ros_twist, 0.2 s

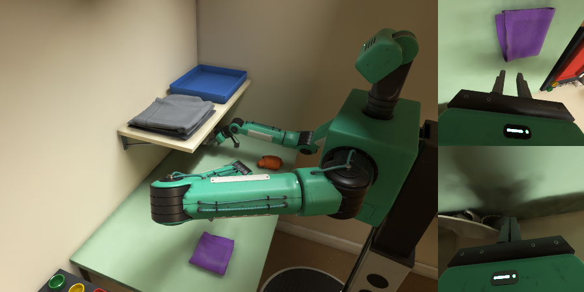R 806 -288 54, 71 16 -68, -21 98 0, 3. L 458 212 130, 29 32 -90, -3 94 33, 26. Base. Camera 63 836 953, 43 -71 -56, -85 -53 2

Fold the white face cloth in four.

right_twist: {linear: {x: -0.082, y: 0.073, z: 0.012}, angular: {x: 0.02, y: 0.04, z: 0.10}}
right_gripper: {position: 0.000}
left_twist: {linear: {x: 0.016, y: 0.014, z: 0.013}, angular: {x: -0.17, y: -0.07, z: -0.11}}
left_gripper: {position: 0.026}
cmd_vel: {linear: {x: 0.000, y: 0.000}, angular: {z: 0.00}}
